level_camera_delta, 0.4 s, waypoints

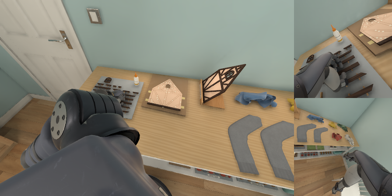R 505 243 -317, 0 100 0, 82 0 58, 96, tips 15 -12 123, 21 106 124, 4 106 125, -13 107 122, -28 104 102. L -160 640 496, 20 98 1, -21 5 -98, 7, tips 18 -31 106, 18 -63 108, 6 -43 74, -10 -41 66, -21 -39 59. Base. Head 55 50. Camera 652, 0 77 64, 100 0 0

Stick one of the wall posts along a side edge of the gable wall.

R500500500 L500501500500500500493t500496500i501508500m500500500r500500500l501500500 B500500500 E499500
